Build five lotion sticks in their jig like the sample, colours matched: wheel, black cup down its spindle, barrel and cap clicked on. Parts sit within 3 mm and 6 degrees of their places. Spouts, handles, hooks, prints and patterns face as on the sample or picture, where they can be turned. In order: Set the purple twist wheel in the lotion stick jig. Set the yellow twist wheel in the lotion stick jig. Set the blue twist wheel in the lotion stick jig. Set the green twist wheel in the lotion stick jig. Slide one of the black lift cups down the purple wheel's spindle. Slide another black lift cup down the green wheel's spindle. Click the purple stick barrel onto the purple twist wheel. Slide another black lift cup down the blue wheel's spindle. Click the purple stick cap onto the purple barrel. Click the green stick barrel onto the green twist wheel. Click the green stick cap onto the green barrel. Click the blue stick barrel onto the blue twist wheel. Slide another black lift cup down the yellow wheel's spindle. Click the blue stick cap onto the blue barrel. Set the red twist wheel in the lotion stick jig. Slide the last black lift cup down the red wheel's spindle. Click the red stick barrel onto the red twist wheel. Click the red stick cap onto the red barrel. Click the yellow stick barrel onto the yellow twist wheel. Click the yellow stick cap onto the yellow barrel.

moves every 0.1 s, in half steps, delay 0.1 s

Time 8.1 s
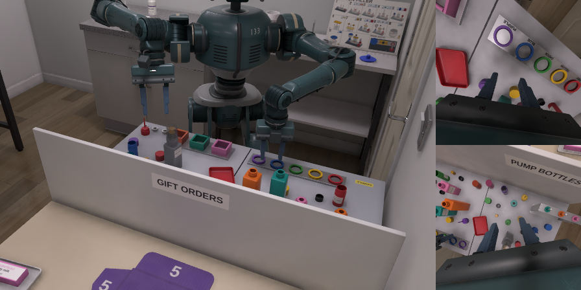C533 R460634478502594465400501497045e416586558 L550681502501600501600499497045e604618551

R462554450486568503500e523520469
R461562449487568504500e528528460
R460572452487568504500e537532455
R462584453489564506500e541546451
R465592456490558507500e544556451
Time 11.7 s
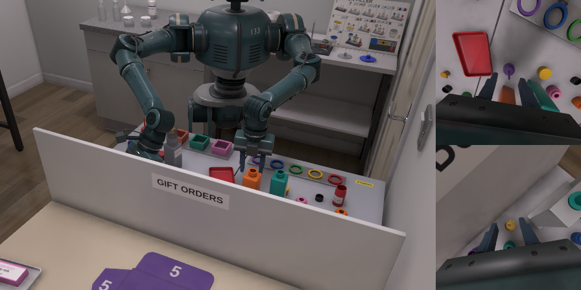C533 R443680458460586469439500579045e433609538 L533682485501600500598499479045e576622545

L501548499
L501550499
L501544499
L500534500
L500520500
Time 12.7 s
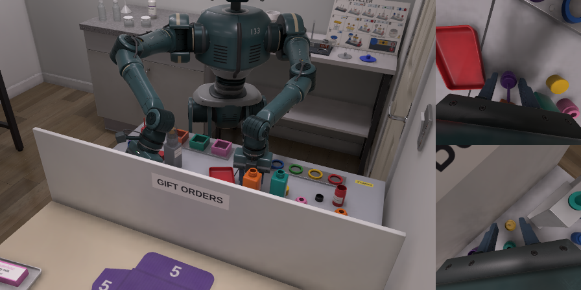C533 R443680458460586469439500579045e433609538 L534697485501600500598499479044e574630546

hold
hold
hold
hold
L500488500
L501472501
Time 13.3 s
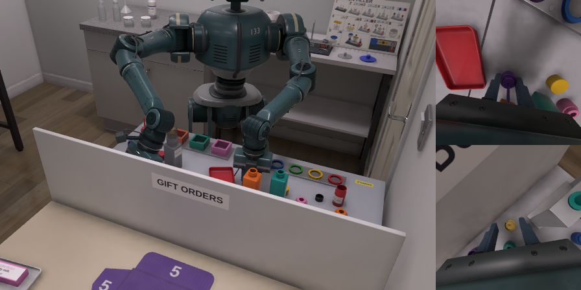C533 R443680458460586469439500579045e433609538 L534697485501600500598499479031e574630546

L503448511
L507432527
L514430554
L520444582
L525466599
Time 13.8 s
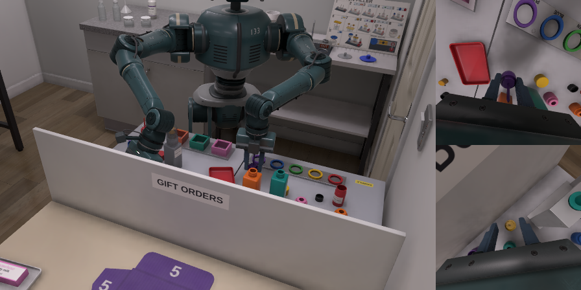C533 R443680458460586469439500579045e433609538 L536681496501600499598499479031e590619547

L527486606
L524504600
L521516586e555496521
L515530564e534502514
L510538541
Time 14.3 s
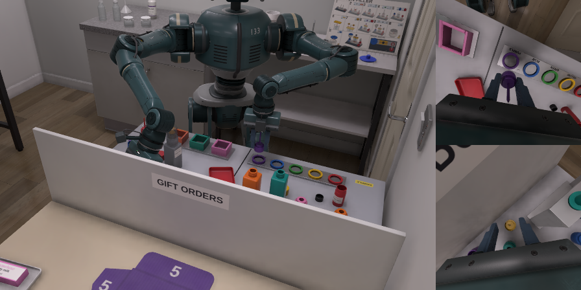C533 R444680458460586469439500579045e433609538 L542682519500600500598499479031e608617552

L504536518
L501528507
L501518501
L500510500
hold
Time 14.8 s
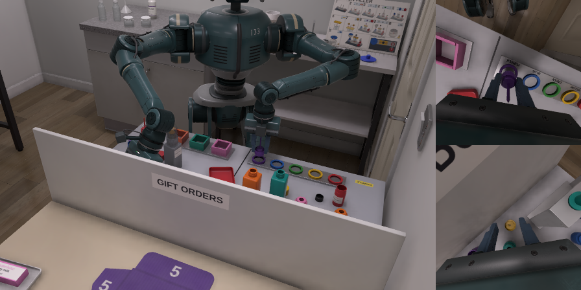C533 R443680458460586469439500579045e433609538 L543689522500600500598500479031e609620553

L499502499
hold
hold
R501512499 L501508501
R503526497 L500514503
R501542499e503528494 L500518500
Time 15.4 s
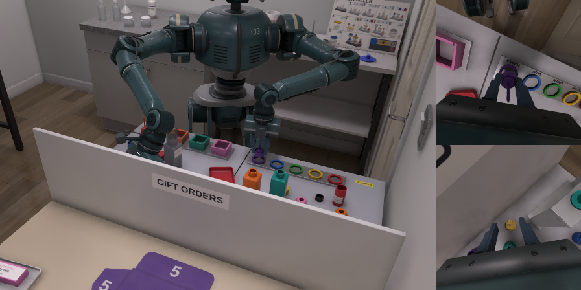C533 R444683457460586469439500579045e434611538 L543691522500600500598500479031e609621553

R501550499e500536497 L500518500
R500552500e506532494 L500516500
R501546499 L500514500
R500534500 L500512500
R500520500 L500512500
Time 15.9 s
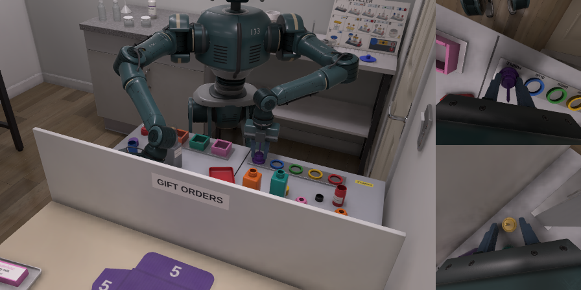C533 R444695457459586469439500579045e435618536 L543695522500600500598500479031e608623552

R500508500
hold
hold
R500500500499500499478
hold
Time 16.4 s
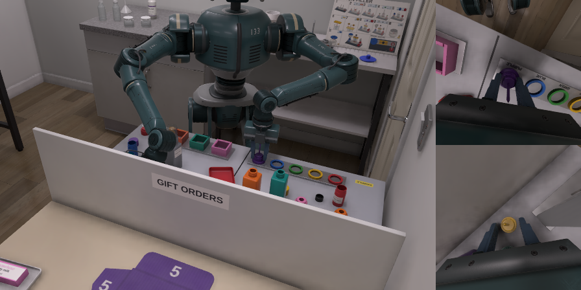C533 R444696457460586468439500579039e435619536 L543695522500600500598500479031e608623552

hold
R500500500
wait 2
R500490500500500500490 L500502500500500500514
R503476500
R511458503
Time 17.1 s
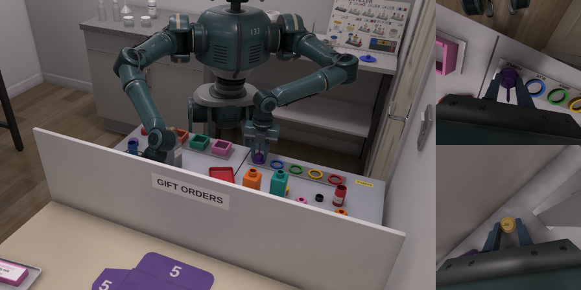C533 R444695457460586468439501579031e435617536 L543696522500600500598500479039e608624552

R523444509501496501500 L501496499
R547440516501490501500 L501486499
R571446523500482500500 L501470499
R586460527500476500500 L503444500
R592472530500474500500 L510420499500494500500
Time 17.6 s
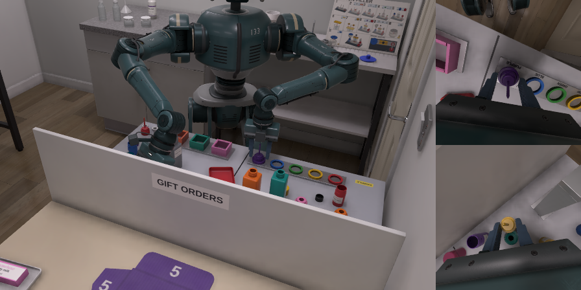C533 R456681461463586464431501573031e434609538 L543691522500600500598500479045e609620553

R596482531500472500500 L531410494500476500500
R598488530500468500500e525480494 L550412490500456500500
R600492530501466499500 L561430487500440500500
R598494530501468499500 L564452487500432500500
R598494530500468500500 L562470486500430500500
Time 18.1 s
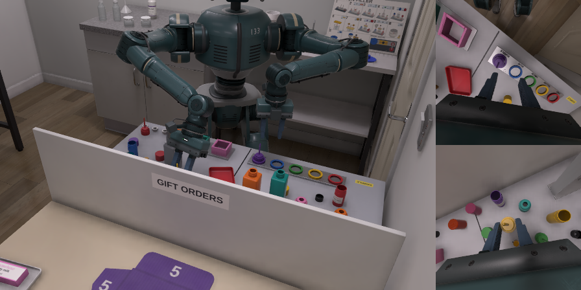C533 R482677469475586456414501550031e441604536 L554670520500600500599500515045e619611559

R598494530500466500500 L561480487500430500500
R598494530500464500500 L559488489500430500500
R596496531500466500500e540492494 L558490487501430499500e527490524
R595496530500466500500e542492494 L555492487501430499500e523490523
R595494530500466500500e542494494 L555494487500430500500e523494523
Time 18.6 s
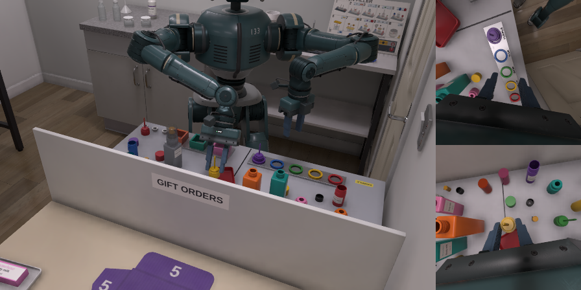C533 R508675477489586450402500521031e451603534 L570665516500600500569500572045e627608566

R593494531501466499500e541498496 L554496489500432500500
R595494533501466499500 L554494489500432500500
R596494531500466500500 L554494489500430500500
R596494531500466500500 L554494489500430500500
R598496533499466499500 L555494487500430500500
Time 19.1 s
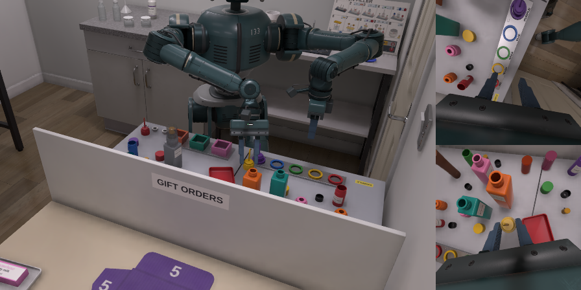C533 R534673485506586449401500489031e464603533 L584664513500600500512500599045e632608571

R598494533499466499500 L555494487500430500500
R599494534500466500500 L555494487500430500500
R599496534500468500500e561506507 L555494487500430500500e510492516
R598500536500468500500e564510510 L557494489500430500500
R596504534500470500500e564516513 L558494487499430499500
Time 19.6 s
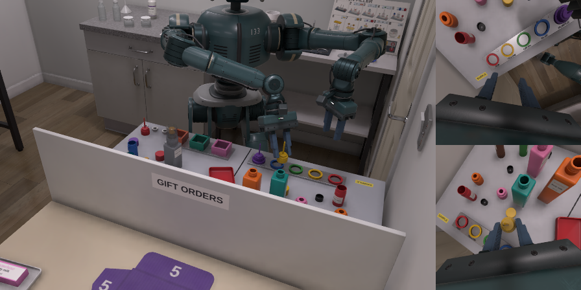C533 R558672493520586453407501462031e476605534 L598662510500600500454500589045e635608575

R596514534501472499500e564524516 L561494487501430499500
R590524531500474497500 L562492486500432500500
R572534527499480499500 L561494487500436500500
R552542518499488499500 L557494489500444500500
R531544511500494500500 L542496492500462500500
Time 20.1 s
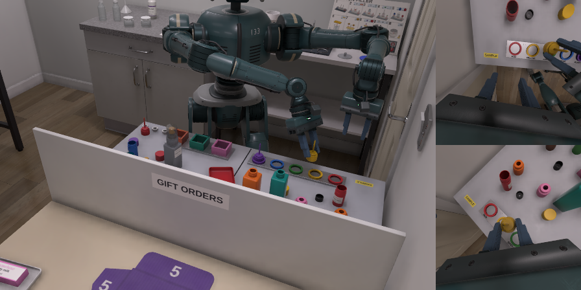C533 R583678502531586459420501440031e496614539 L616661507500600500408500539045e638607578

R514540506 L527498493500478500500
R504530501 L514498497
R503522500
R500514500
R500508500
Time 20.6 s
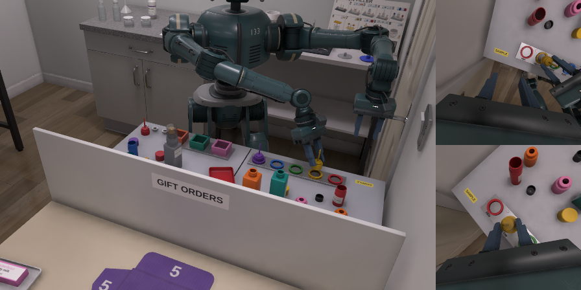C533 R587687503532586460421501439031e499619540 L621660506500600500403500525045e638607578

R499504499
hold
hold
hold
R499506499
R500514497
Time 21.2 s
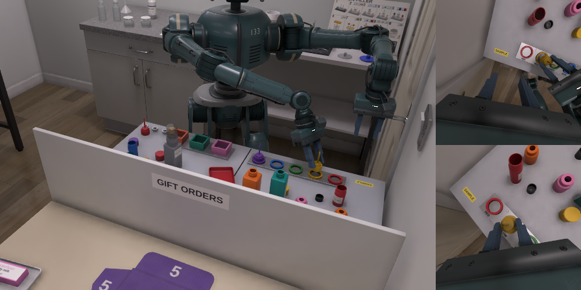C533 R587688503532586460421501439031e499620540 L621660506500600500403500526045e638607578

R500520497
R501520499
R500518500
R500514500
R500512500
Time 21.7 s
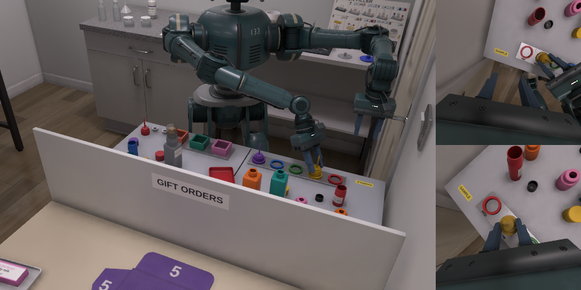C533 R587692503532586460421501439031e499622540 L621660506500600500403500526045e638607578

R500510500
R500506500
hold
hold
R500502500500500500515
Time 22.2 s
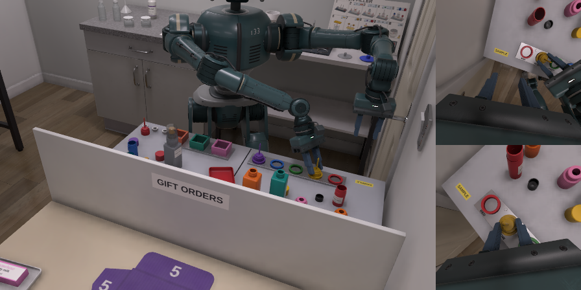C533 R587694503532586460421501439031e499623541 L621660506500600500403500526045e638607578

hold
R500500500
R500496500
R500484500
R500470500
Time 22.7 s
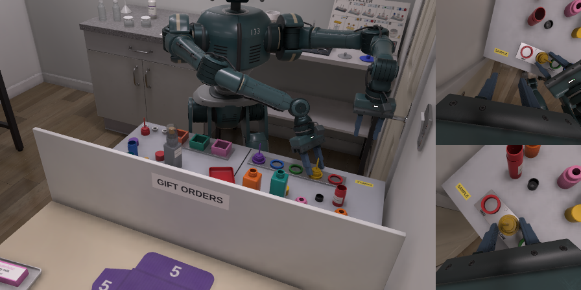C533 R587693503532586460421501439046e499622540 L621660506500600500403500526045e638607578

R493444499
R483422494
R460414486501502501500
R438420480503506503500
R415436474503510503500
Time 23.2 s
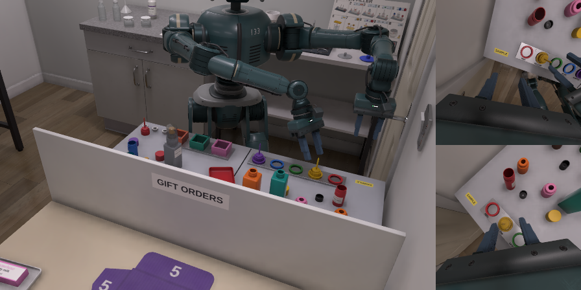C533 R579674500531586460420501441046e490610537 L621660506500600500403500526045e638607578

R401456474504512504500
R391472473506512503500e411468484
R390484474506514503500e411474490
R387494477507514504500e412482494
R385498479507516504500e412486500
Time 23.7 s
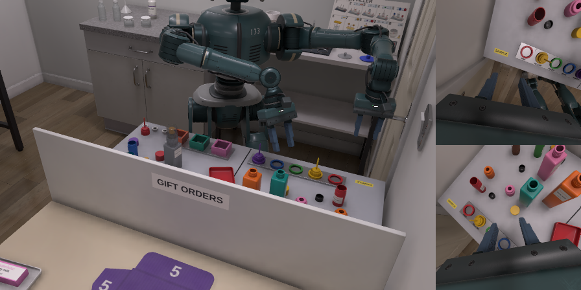C533 R550666494524589460413501450046e466602534 L621660506500600500403500526045e638607578

R385500481507516504500
R384500486507516504500
R385500490507516504500
R384500491507518504500
R384500494508518503500
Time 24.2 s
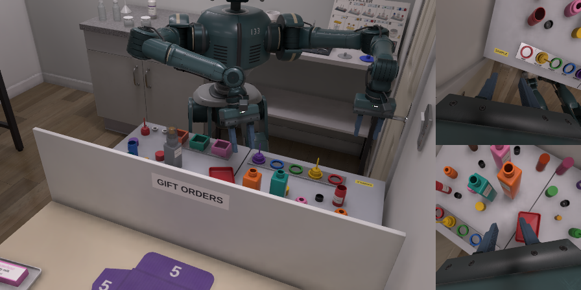C533 R519666490515592463407501464046e442601537 L621660506500600500403500526045e638607578

R384500497510518504500e419496530
R385500501510516504500e424496534
R385498504508516503500e424500539
R385500507508518503500
R385500510508516503500
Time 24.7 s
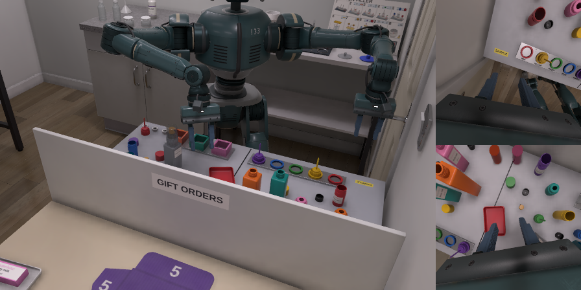C533 R488666491508595469402501480046e421601547 L621660506500600500403500526045e638608578

R385500512507516501500
R387500517507516501500
R387500520507516501500e439512558
R387502520507514501500e442516561
R390510522507514501500e448522561
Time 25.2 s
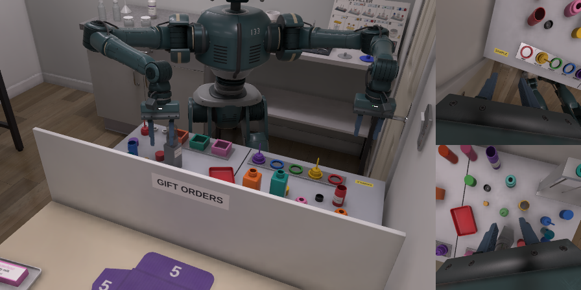C533 R457666496503597474400501494046e402606562 L621660506500600500403500526045e638607578

R392518525507514501500e452524562
R402530527507512501500
R417540524504508501500
R441548517503506500500
R465546510
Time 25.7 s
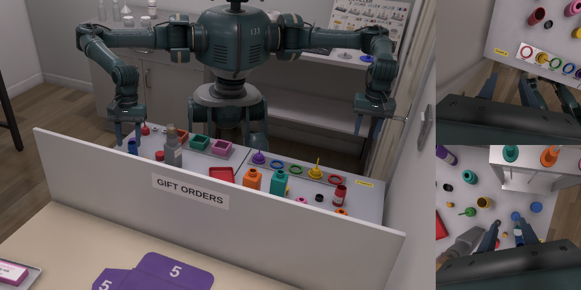C533 R433675502500598479400501503046e393613576 L621660506500600500403500526045e638607578

R484538504
R496530501
R500520500
R500510500
hold
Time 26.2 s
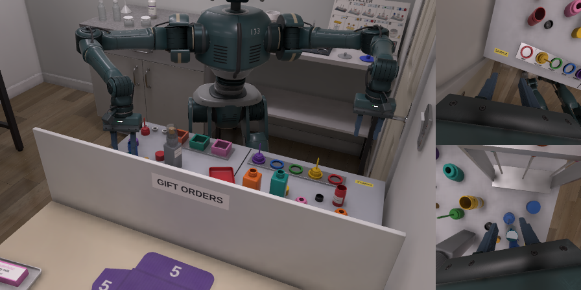C533 R431682503500598479400501504046e392615577 L621660506500600500403500526045e638607578

hold
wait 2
R501512499
R501524499
R503538500501500501500
R503548500
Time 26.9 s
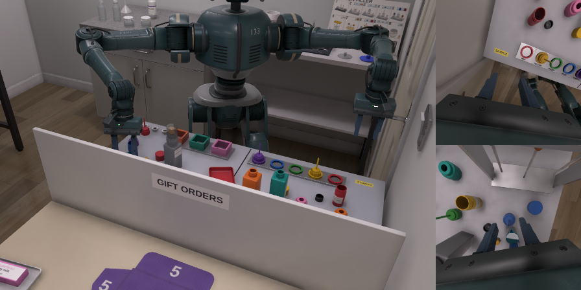C533 R431687503500598479400501504046e393616576 L621660506500600500403500526045e638607578

R500548500
R499542501
R500532500
R500520500
R500508500
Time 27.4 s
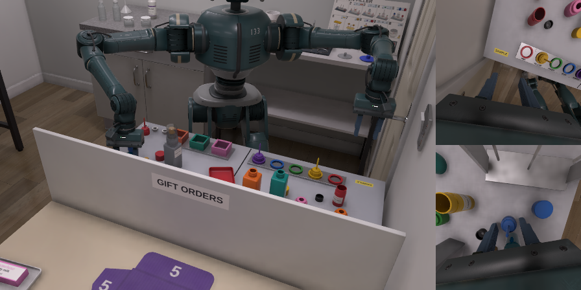C533 R432696503499598479400500504046e393617574 L621660506500600500403500526045e638607578

hold
R500500500500500500477
hold
hold
hold
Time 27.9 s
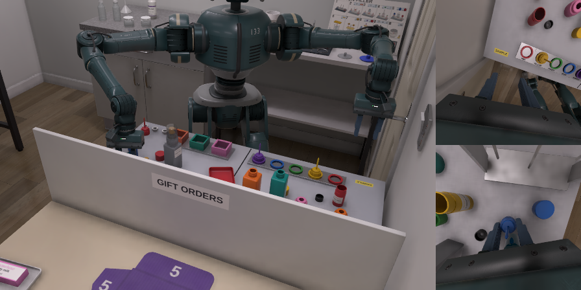C533 R431697503499598479400500504031e394618573 L621660506500600500403500526045e638607578

hold
hold
R500488500
R500472500
R504448499e496486510
R511428497e500480503
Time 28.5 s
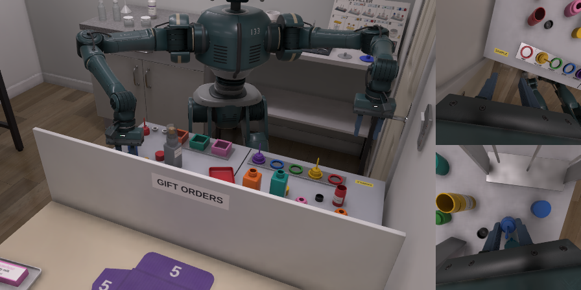C533 R432691503500598479400500504031e393616575 L621660506500600500403500526045e638607578

R527414493500500500500e506474494
R545412489
R566422485 L501500499
R581436482
R593456480
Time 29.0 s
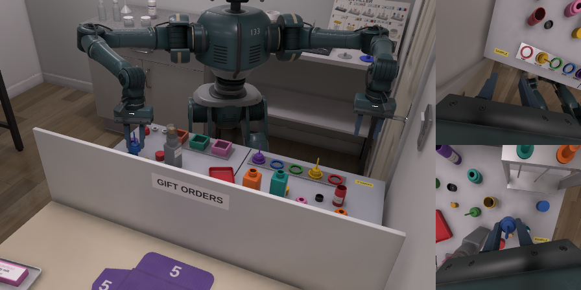C533 R446670499500598479400500504031e398609568 L621660506500600500403500526045e638608578

R602472483
R606488487e558470439
R606496490e565472441
R606502493e568480444
R607506497e574484446
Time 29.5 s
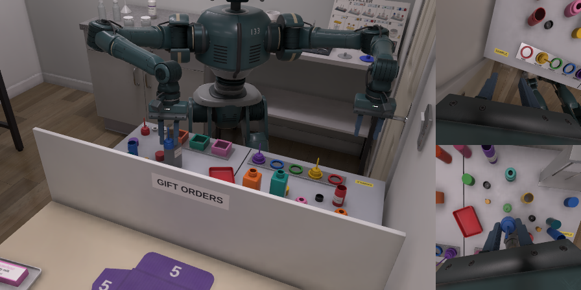C533 R474666496500598479400500504031e415601551 L621660506500600500403500526045e638607578

R606508502
R607506506
R606506510
R606506513
R606506516
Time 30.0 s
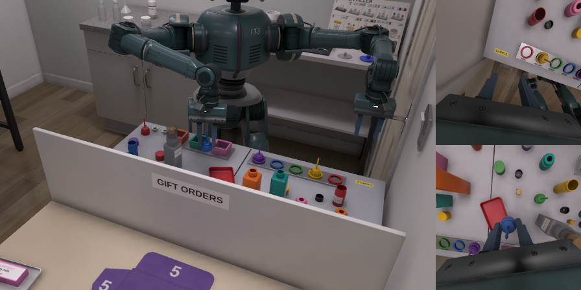C533 R503668497500598480400500504031e436599539 L621660506500600500403500526045e638607578

R605508520
R603508524e589496482
R605508528
R602510531
R600516536
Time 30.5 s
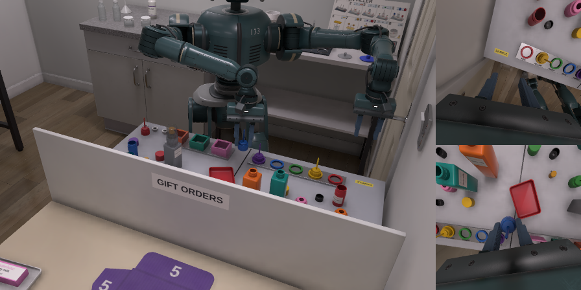C533 R531670504500598480400501504031e461600534 L621660506500600500403500526045e638607578

R596524537
R592532538
R578540536
R562546531
R540548520
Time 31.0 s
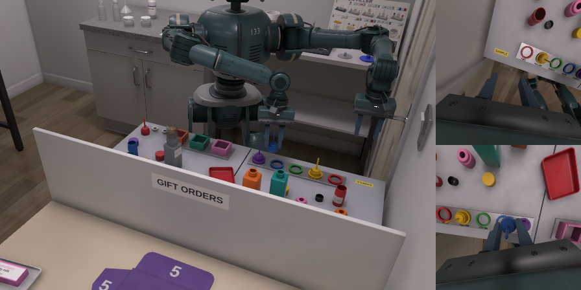C533 R553680513500598480400501504031e482606535 L621660506500600500403500526045e638607578

R521546510
R508536503
R503526503
R500516500
R500510500
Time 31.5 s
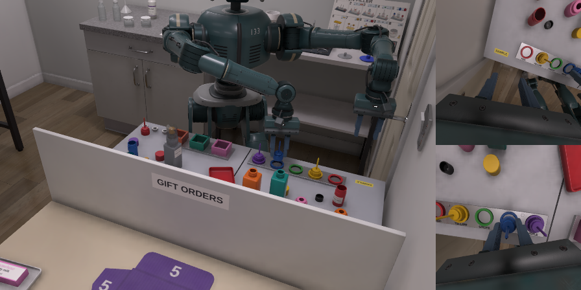C533 R556688515500598480400501504031e486611535 L621660506500600500403500526045e638607578

hold
hold
hold
R500506500
R500514500501500501500
R500518500
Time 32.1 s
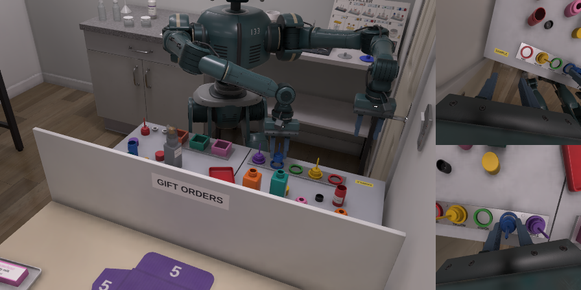C533 R556690515500598480400500504031e486612535 L621660506500600500403500526045e638607578

R500518500
R500516500
R500514500
R500512500
R500510500
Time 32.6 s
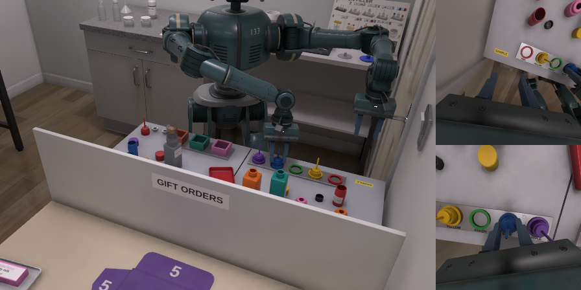C533 R557694515499598480400500504031e487615535 L621660506500600500403500526045e638607578

R500506500
hold
hold
R500504500500500500515
R500502500
hold
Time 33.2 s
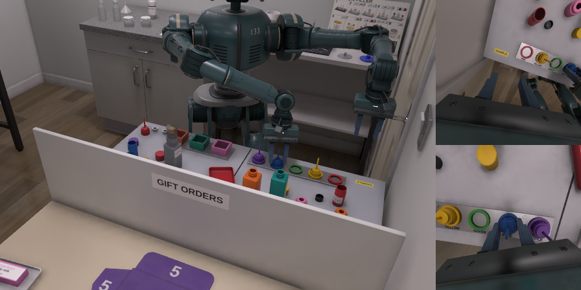C533 R556695515500598480400500504038e487615535 L621660506500600500403500526045e638607578

hold
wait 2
R500492500
R500480500
R496458499
R490432496
